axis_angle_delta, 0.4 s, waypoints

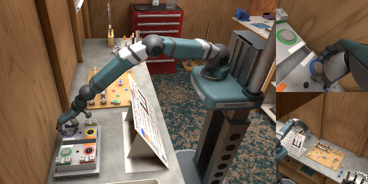R 790 137 95, 0 0 -100, 99 16 0, 37, tips 15 20 124, 24 72 125, 6 73 125. Base. Camera 533 873 846, -8 -81 -58, -100 9 2

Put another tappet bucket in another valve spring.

position: 0.0 -0.1 1.2; rotation: -0.33 -0.67 -0.67 0.5; gripper: 4.2; thumb: 0.0 -0.1 0.0; index: 0.0 0.3 0.0; middle: 0.0 0.2 0.0
base: 0.1 0.0 0.1
